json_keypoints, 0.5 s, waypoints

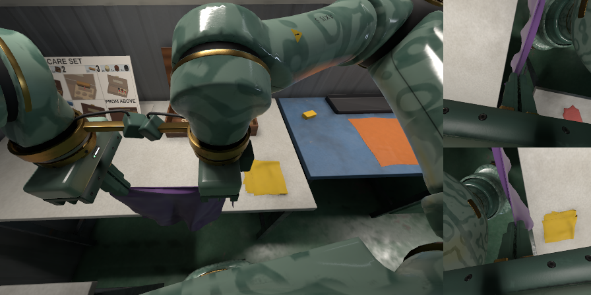R 273 -34 1070, 1 3 -100, 99 -16 0, 2. L 306 137 1071, -1 -4 -100, -99 17 0, 2. Base. Head -12 52. Camera 147 -16 1348, 60 -13 -79, -21 -98 0
{"right": {"points": [272.0, -38.4, 1189.9, 262.3, -32.7, 1069.9, 283.9, -36.3, 1070.0]}, "left": {"points": [306.3, 141.0, 1191.1, 294.6, 138.6, 1071.1, 316.4, 134.9, 1071.1]}, "base": [0.0, 0.0, 0.000], "head": [-0.210, 0.909]}

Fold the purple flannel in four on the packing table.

{"right": {"points": [293.0, -41.6, 1168.1, 282.4, -39.7, 1048.2, 302.9, -43.1, 1048.1]}, "left": {"points": [329.0, 136.6, 1169.0, 319.2, 138.2, 1049.0, 339.3, 134.7, 1049.0]}, "head": [-0.209, 0.909]}
